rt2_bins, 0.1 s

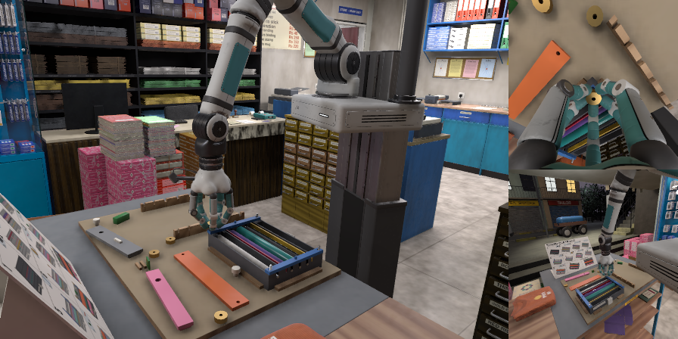R 506 195 82, 0 0 -100, -98 -22 0, 20, tips 0 -18 146, 18 -6 146, 11 15 146, -10 14 146, -16 -6 146. Base. Camera 689 1080 485, -30 -91 -27, -95 31 2

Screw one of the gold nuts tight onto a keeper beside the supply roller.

0 128 128 127 128 128 128 247 128 128 128 128 128 128 128 128 128 128 128 128 128 128 128 128 128 128
